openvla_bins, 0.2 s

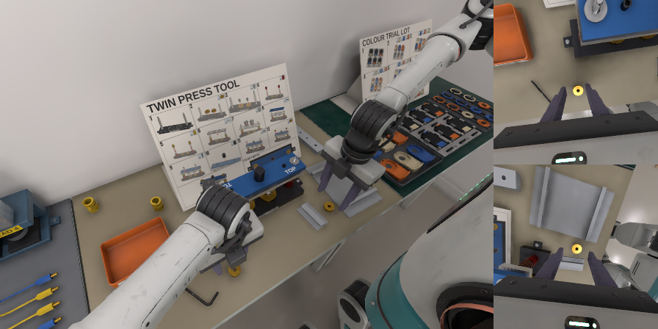R 231 86 652, -2 65 76, 59 62 -52, 62. L -39 219 548, -2 60 80, 86 -40 32, 47. Base. Camera 605, 2 -65 -76

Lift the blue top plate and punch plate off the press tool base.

115 101 99 128 130 131 153 104 109 121 159 148 160 99 128 128 128
